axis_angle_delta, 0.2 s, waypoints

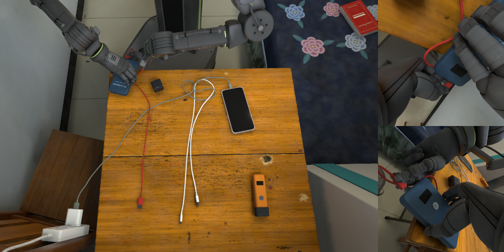R 403 59 670, 14 4 -99, -26 96 0, 61, tips 15 4 105, 17 78 105, 3 78 105, -11 78 102, -23 68 91. L 317 34 667, 6 -97 -24, 9 -23 97, 0, tips 13 -34 104, 20 -46 106, 5 -44 104, -9 -35 47, -18 -36 43. Base. Camera 744 495 1551, -30 -15 -94, -45 89 0

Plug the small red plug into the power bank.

right position: 0.0 0.0 0.0; rotation: -0.99 -0.15 0.06 0.2; gripper: 4.7; thumb: 0.2 4.9 -1.7; index: 0.0 -3.1 -0.4; middle: 0.1 -2.0 -0.3; ring: 0.0 -0.7 0.0; little: 0.0 0.0 0.0
left position: 0.3 0.0 -0.1; rotation: 0.44 -0.86 -0.27 0.1; thumb: 0.6 -3.7 -2.6; index: -0.6 2.3 -1.3; middle: -0.2 1.7 -1.1; ring: 0.0 0.0 0.0; little: 0.0 0.0 0.0
